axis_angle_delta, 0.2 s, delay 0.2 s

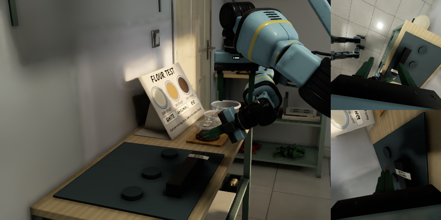R 614 -14 921, 86 -16 -48, -46 14 -87, 0. L 517 219 1122, 0 0 -100, 100 0 0, 66. Base. Camera 487 1179 1370, 22 -93 -28, -98 -22 -3

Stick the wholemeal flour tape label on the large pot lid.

right position: -0.3 -9.8 1.5; rotation: 0.56 0.44 -0.70 17.1
left position: 0.0 -0.1 0.0
base: 0.0 0.0 0.0
